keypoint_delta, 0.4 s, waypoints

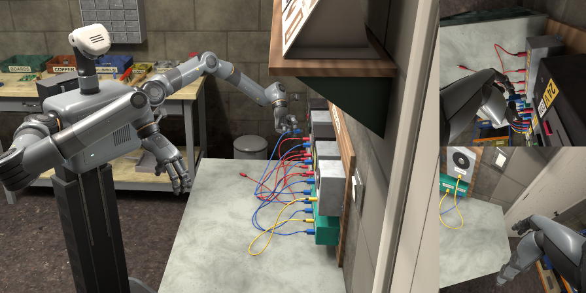R -156 660 1124, 0 100 0, 73 0 -68, 96, tips 17 -13 122, 29 106 123, 6 107 125, -18 107 121. L 289 801 1716, 39 4 -92, 24 -97 6, 1, tips 16 -34 107, 25 -57 110, 6 -45 62, -14 -43 55. Base. Camera 1002, -1 45 89, 100 3 0

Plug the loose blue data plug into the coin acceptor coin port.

R500500500 L514497499498510499500502501t503491496i499510494m500500501r500500501 B500500500
